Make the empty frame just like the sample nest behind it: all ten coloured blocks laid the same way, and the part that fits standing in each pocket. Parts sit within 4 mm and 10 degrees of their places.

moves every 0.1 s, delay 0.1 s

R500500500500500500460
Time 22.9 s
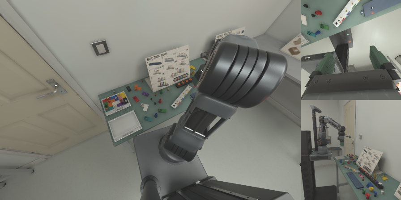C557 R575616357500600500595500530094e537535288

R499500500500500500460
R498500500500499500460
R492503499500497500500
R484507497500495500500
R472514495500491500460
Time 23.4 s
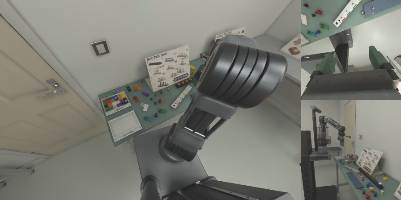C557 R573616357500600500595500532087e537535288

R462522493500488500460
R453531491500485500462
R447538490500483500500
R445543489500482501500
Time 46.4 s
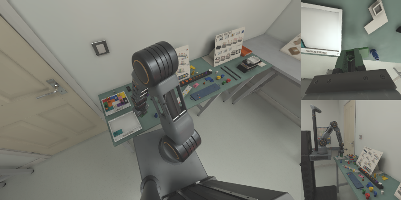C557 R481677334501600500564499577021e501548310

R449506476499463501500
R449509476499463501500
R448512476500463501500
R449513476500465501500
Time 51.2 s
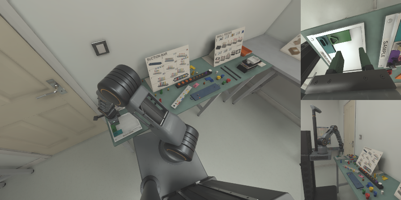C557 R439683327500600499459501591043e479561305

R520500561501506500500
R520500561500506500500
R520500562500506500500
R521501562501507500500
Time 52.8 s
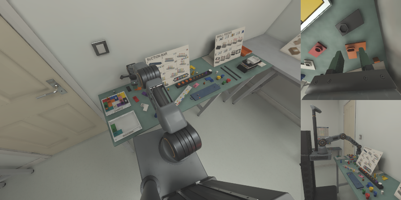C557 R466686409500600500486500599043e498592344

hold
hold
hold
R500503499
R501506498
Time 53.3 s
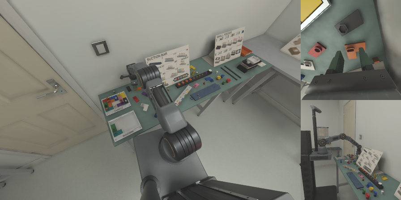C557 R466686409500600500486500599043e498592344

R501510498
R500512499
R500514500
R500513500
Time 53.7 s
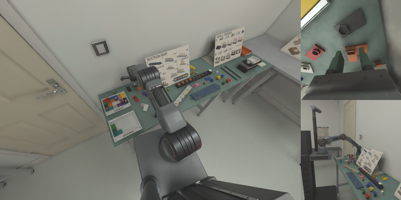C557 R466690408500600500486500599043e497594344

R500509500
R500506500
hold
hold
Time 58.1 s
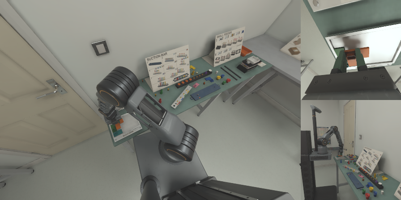C557 R438686324501600499589500546026e476563304

R499508501
R500507500
R500506500
R500505500
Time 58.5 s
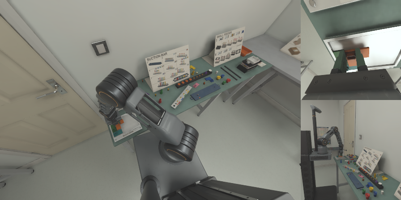C557 R438690324501600499589500546026e475565305

R500505499
R500504497
R500503497
R500502498
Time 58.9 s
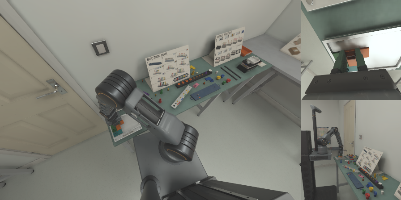C557 R438691323501600499589500546026e474567305

R500501499
hold
hold
R501500500500500500510
R501500500500500500508
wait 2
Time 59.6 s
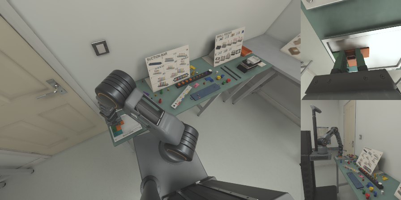C557 R438692323500600500589500546026e474567305

hold
hold
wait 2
R500497500
R500493500
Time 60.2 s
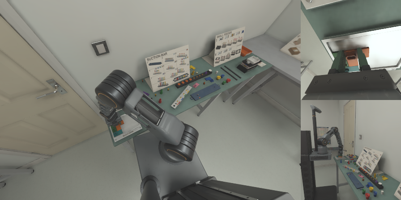C557 R438692323501600500589500546034e474567305

R503484500500499500500
R507476499500496500500
R517467499500490500500
R527464499500485500500
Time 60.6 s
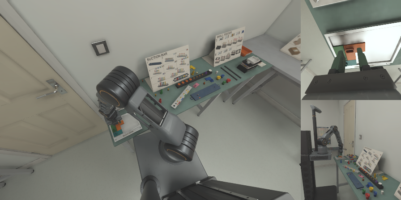C557 R440684322500600500587500550034e477562303

R539465499500478500500
R547472498500473500500
R550482498500472500500
R546491498500473499500
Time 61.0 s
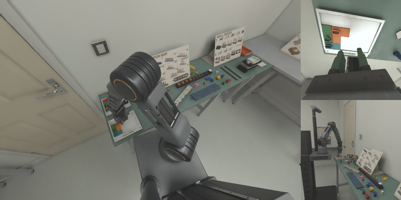C557 R457670322499600500566500576034e491548300

R536499499500479499500
R525504499500485499500
R514505500500492500500
R505504500
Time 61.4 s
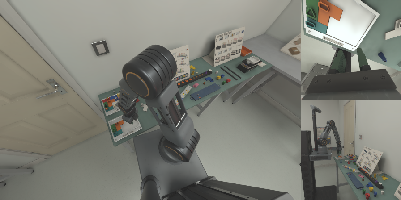C557 R471670321500600500542500591034e500544299

hold
R500501500
hold
hold
B500500497
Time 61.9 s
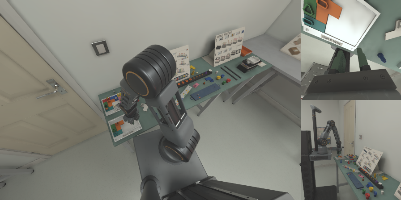C557 R471671321500600500542500591034e500544300

B500500490
B500500478
B500500466
R501500501 B500500454
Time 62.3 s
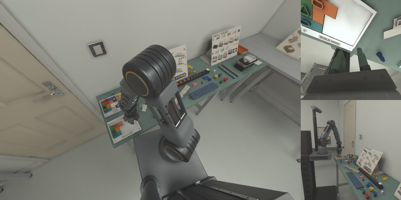C557 R471671321500600500542500591034e499544299

B500500446
B500500437
B500500430
B500500425
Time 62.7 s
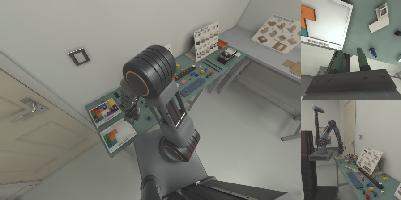C557 R472671321500600500542500591034e499544299

B500500421
B500500418
B500500418
B500500419
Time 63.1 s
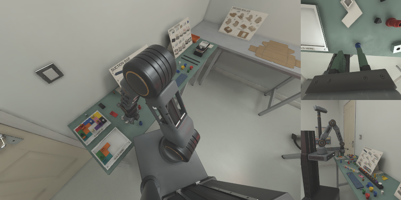C557 R472671321500600500542500591034e499544299

B500500422
B500500427
B500500433
B500500441
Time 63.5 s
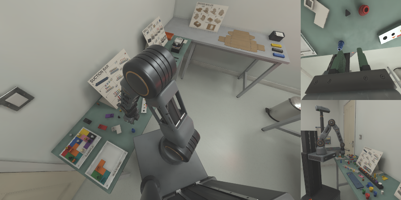C557 R471671321500600500542500591034e499544299

B500500450
B500500461
B500500471
B500500483
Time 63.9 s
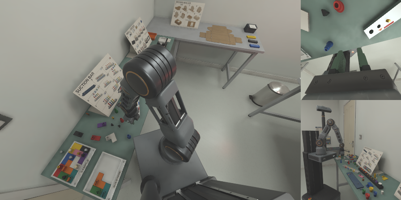C557 R471671321500600500542500591034e499544299

R499500499 B501500494
B508500500
B519500501
R500500502 B531500500
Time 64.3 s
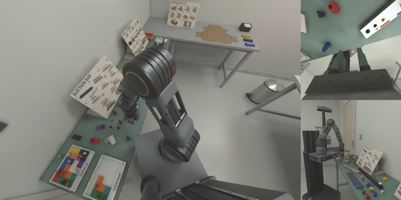C557 R471671322500600500542500591034e500544300

B542500500
B551500501
B559500501
B564500500
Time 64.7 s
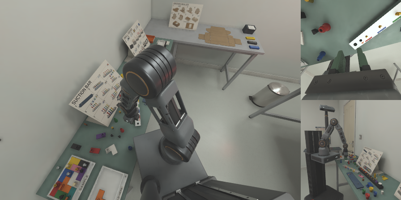C557 R471671321500600500542500591034e501544297

B567500500
B568500500
B567500500
B562500500
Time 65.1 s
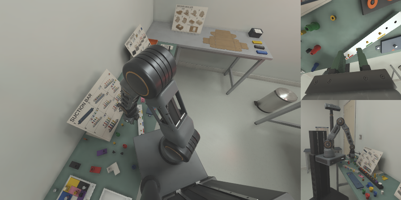C557 R471671321500600500542500591034e501544296

B556500501
B547500500
B538500500
B527500500
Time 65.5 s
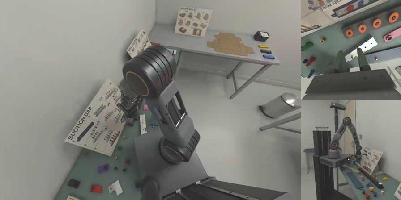C557 R471671321500600500542500591034e500544297

B515500500
B505500502
B500500508
B499500516
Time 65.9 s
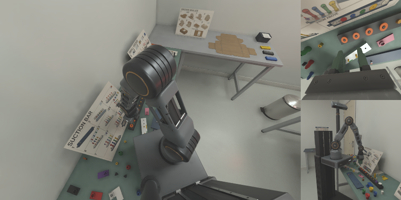C557 R471671321500600500542500591034e500544300

B499500525
B500500533
R500500500500499500500 B500500541
R499500500 B500500548
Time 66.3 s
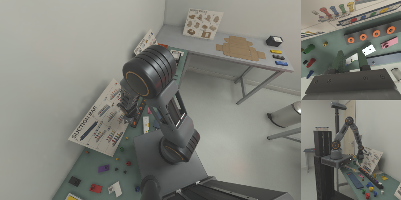C557 R471671321500600500542500591034e500544300

B500500555
R500500499 B500500562
B500500568
B500500572
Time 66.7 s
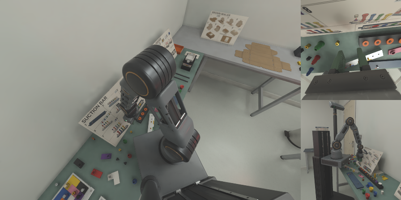C557 R471671321500600500541500591034e501544300

B500500576
R500500500 B500500580
B500500583
B500500585
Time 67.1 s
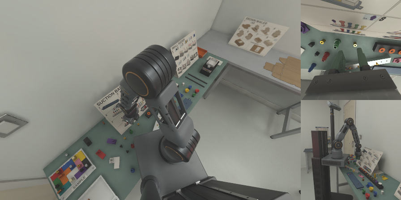C557 R471671321500600500541500591034e501544301

B500500586
B500500586
B500500585
B500500584
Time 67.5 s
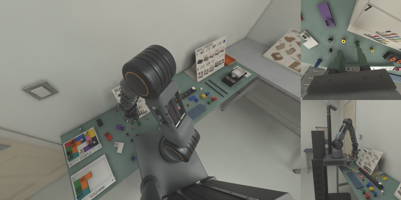C557 R471671321500600500541500591034e501544301

B500500583
B500500579
B500500575
B500500570
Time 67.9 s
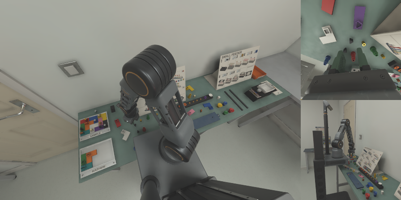C557 R471671321500600500541500591034e501544301

B500500564
B500500558
B500500551
B500500544
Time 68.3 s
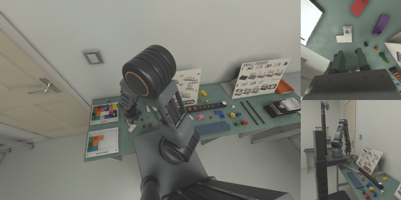C557 R471671321500600500541500591034e500544300

B500500537
B500500528
B500500520
R501500501 B500500512
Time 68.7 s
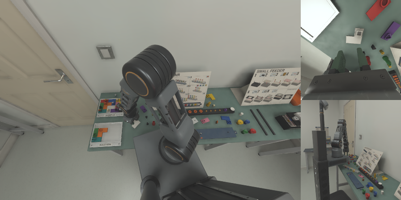C557 R471671321500600500541500591034e500544300

hold
hold
hold
R500501502500499500503 B500500500
R499502506500497500500
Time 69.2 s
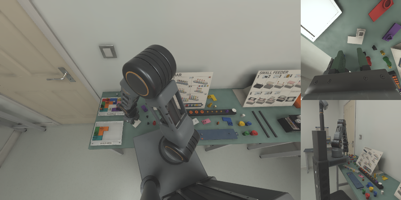C557 R471671321500600500541500591034e500544300

R496506515500493500500
R494510525500487500500
R491515538500481500500
R489519548500477500500
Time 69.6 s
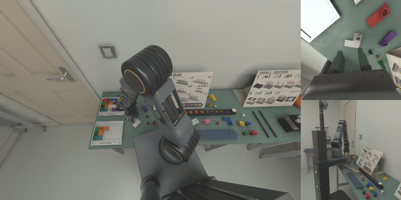C557 R470673327500600500531500595037e498547304

R488521552501475500500
R489520551501475500500
R491517542501479500500
R493514531501484500500
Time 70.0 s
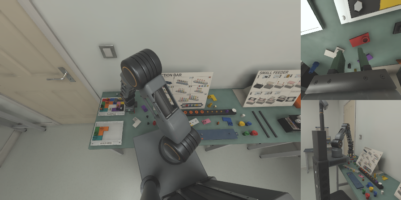C557 R465682348500600499497501600037e493557317

R495509519501490500500
R498504509500495500500
hold
R500500501
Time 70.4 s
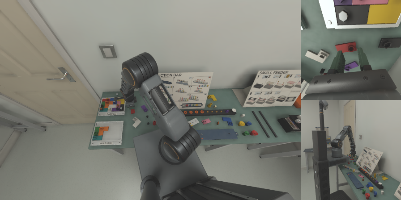C557 R463686357500600499480501598037e491563323

R499500500501500500500
hold
hold
hold
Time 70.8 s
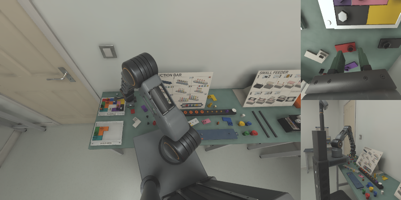C557 R463686357500600500480500598037e491563323

hold
R501502500
R501505500
R500510500
R500513500
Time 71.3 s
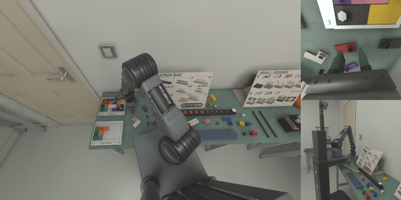C557 R463687357500600500480500598037e491564324

R500513500
R500512500
R500509500
R500506500
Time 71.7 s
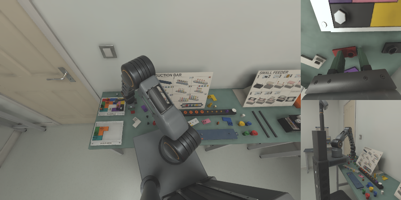C557 R463693357500600500480500598037e489568326

hold
hold
R500500500500500500463
hold
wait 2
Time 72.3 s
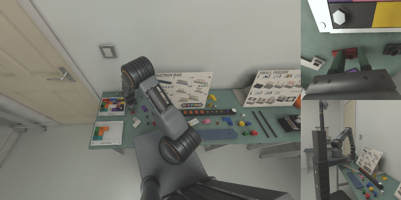C557 R463694357500600500480500598037e489569326

hold
hold
hold
hold
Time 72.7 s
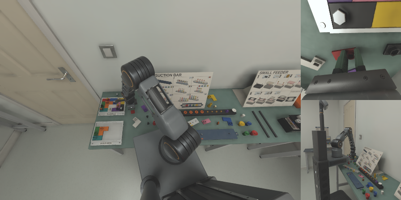C557 R463694357500600500480500598020e489569326

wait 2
R500496500
R499492499500501500500
R496484497500504500500
R492478494499508500500
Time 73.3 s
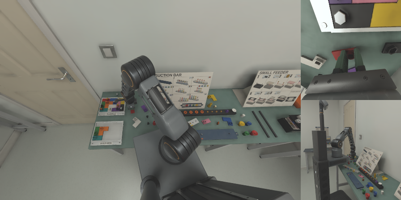C557 R463692357500600500481500598020e489568326

R485475489499515500500
R477477484500522500500
R469485478500530500500
R463493474500535500500
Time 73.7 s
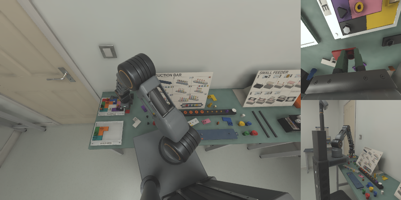C557 R455682352500600500507500600020e489562319

R460498472500538500500
R458500471499540500500
R458502471499541501500
R458503471500541501500
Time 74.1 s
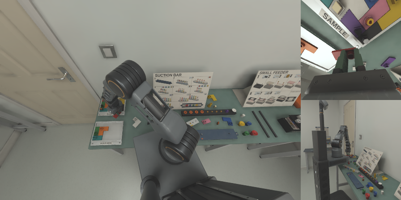C557 R438681340501600500559500581020e481563312

R459505471500541500500
R460506472500539500500
R464506475500536501500
R469506478500531501500
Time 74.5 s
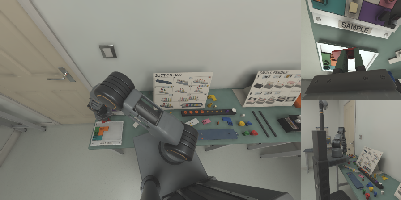C557 R421683328501600500593499536020e472568305

R477505484499524501500
R484504489499516501500
R491502494500509500500
R496501497
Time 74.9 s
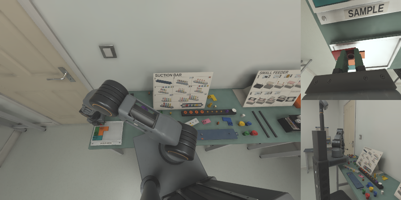C557 R412685321500600499600500506020e467573301

R499501500500501500500
R500500500
hold
hold
hold
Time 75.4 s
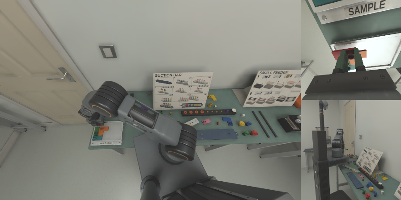C557 R412686321500600500600500504020e466574300

R500503501
R501506501
R501506501
R500505500
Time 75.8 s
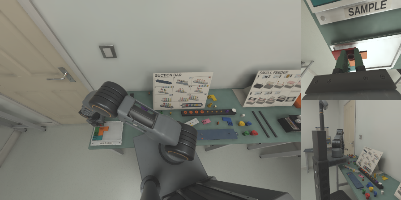C557 R412687321500600500600500504020e466575301

R500505500
R500506500
R500506500
R500506500
